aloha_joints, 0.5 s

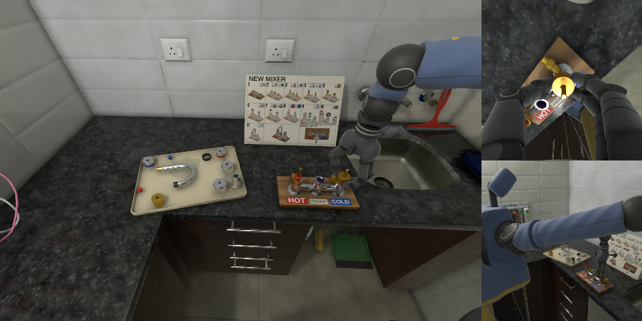R joints 131 63 -135 130 -74 9 -58, 561 -405 99, 0 0 -100, -87 -49 0, 29, tips 0 -26 176, 15 25 178, -15 26 178. Torso joints 659. Base. Head -6 44. Camera 137 -16 619, 71 -7 -70, -10 -99 0
[2.295, 1.096, -2.350, 2.265, -1.289, 0.160, -1.010, 0.19, 0.000, -0.026, 0.176, 0.015, 0.025, 0.178, -0.015, 0.026, 0.178, 0.659, 0.000, 0.000, 0.000, -0.102, 0.766]

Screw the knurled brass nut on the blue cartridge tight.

[2.271, 1.110, -2.318, 2.262, -1.307, 0.156, -0.076, 0.09, 0.000, -0.014, 0.172, 0.015, 0.017, 0.175, -0.015, 0.017, 0.175, 0.660, 0.000, 0.000, 0.000, -0.100, 0.766]
